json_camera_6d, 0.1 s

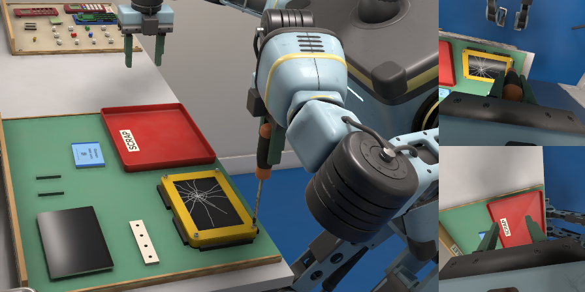R -168 -190 1324, -12 84 53, 93 -10 36, 56. L 83 8 993, -8 84 53, 33 53 -78, 29. Base. Camera 708, 13 -85 -52
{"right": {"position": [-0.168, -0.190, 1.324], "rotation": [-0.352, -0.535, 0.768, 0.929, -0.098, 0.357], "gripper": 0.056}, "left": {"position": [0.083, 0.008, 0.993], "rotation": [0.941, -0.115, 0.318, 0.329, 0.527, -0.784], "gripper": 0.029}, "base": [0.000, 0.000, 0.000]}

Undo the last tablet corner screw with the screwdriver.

{"right": {"position": [-0.168, -0.190, 1.324], "rotation": [-0.351, -0.535, 0.768, 0.929, -0.097, 0.357], "gripper": 0.056}, "left": {"position": [0.083, 0.009, 0.993], "rotation": [0.981, 0.156, -0.119, -0.182, 0.492, -0.851], "gripper": 0.000}, "base": [0.000, 0.000, 0.000]}
